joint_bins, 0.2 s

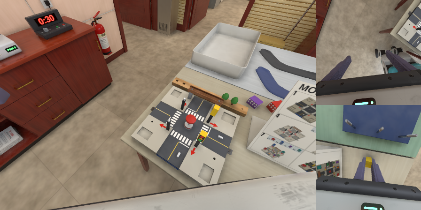R joints 60 137 -119 99 -67 40 -106, -42 -641 828, 0 0 -100, -78 63 -1, 19. L joints -7 123 31 113 129 -95 36, 340 334 1163, 0 0 -100, 0 -100 0, 128. Torso joints 386. Base. Camera 144 -9 1346, 60 -8 -80, -13 -99 0

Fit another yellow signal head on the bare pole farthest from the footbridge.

119 131 137 136 128 131 135 0 128 128 128 128 128 128 128 255 128 128 128 128
